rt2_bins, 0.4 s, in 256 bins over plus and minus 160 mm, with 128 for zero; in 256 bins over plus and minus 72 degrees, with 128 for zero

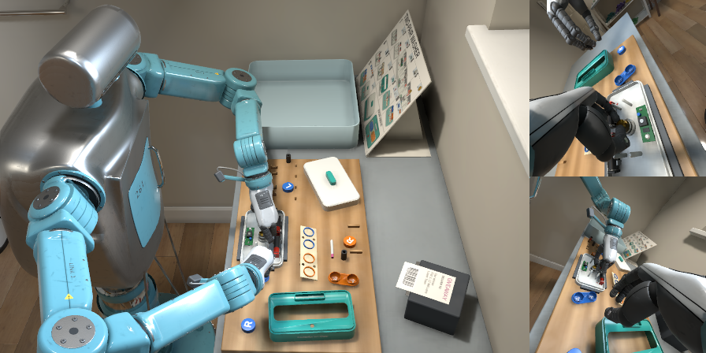R 419 -203 130, 0 24 -97, 43 87 22, 19, tips 15 29 124, 24 64 125, 7 64 125. L 421 -5 47, 0 14 -99, -40 91 12, 3, tips 18 -33 106, 18 -58 108, 7 -45 63. Base. Camera 513 -891 1067, -7 73 -68, 100 5 -5

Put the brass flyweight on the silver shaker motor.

0 128 128 128 128 128 128 203 128 128 128 128 128 128 128 128 128 128 128 124 128 128 128 255 130 116 121 131 138 120 128 128 129 128 128 128
